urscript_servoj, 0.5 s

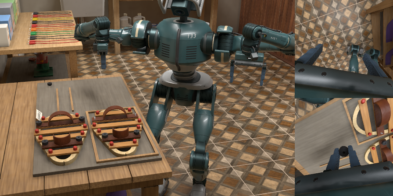R joints 70 89 -42 134 -70 109 -61, 272 -341 237, 0 0 -100, 94 34 0, 24. L joints 116 71 -92 111 106 -108 42, 380 342 274, 0 0 -100, 0 -100 0, 110. Torso joints 255. Base. Camera 1920 356 855, -88 -25 -41, -28 96 0
servoj([1.2175, 1.5572, -0.7358, 2.3438, -1.2221, 1.9081, -1.0669]) # right
rq_move(200) # right
servoj([2.0269, 1.2474, -1.5991, 1.9305, 1.8578, -1.8905, 0.7280]) # left
rq_move(0) # left
set_torso([0.255])
set_base([0.000, 0.000, 0.0000])

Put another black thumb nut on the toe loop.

servoj([1.5679, 0.9779, -1.1703, 2.1857, -1.3247, 1.8782, -1.3993]) # right
rq_move(254) # right
servoj([2.0272, 1.2481, -1.6001, 1.9315, 1.8581, -1.8892, 0.7282]) # left
set_base([0.000, 0.000, -0.0001])
